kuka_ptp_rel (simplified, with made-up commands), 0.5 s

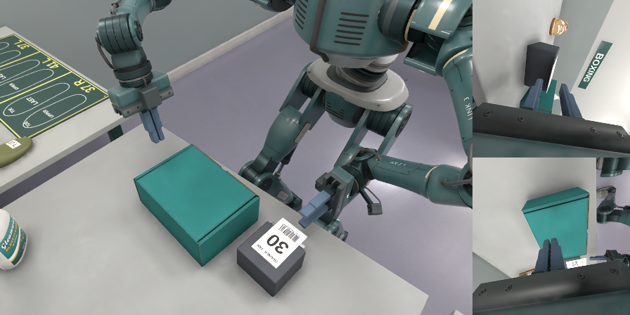R joints 86 33 -82 84 95 -83 -38, 526 -105 204, 1 26 -97, -100 1 0, 2. L joints 65 42 -142 124 -48 -102 38, 374 195 72, 99 -7 -13, 13 0 99, 32. Torso joints 296. Base. Camera 762 390 666, -48 -51 -71, -73 69 0

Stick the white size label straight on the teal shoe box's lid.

R: PTP_REL {A1 0.20, A2 -0.04, A3 0.09, A4 -0.04, A5 0.13, A6 -0.21, A7 0.04}
R: GRIP(6.0)
L: PTP_REL {A1 -2.09, A2 3.82, A3 8.51, A4 -2.81, A5 -0.06, A6 9.08, A7 -2.26}
SET_torso({t1 -1.8})
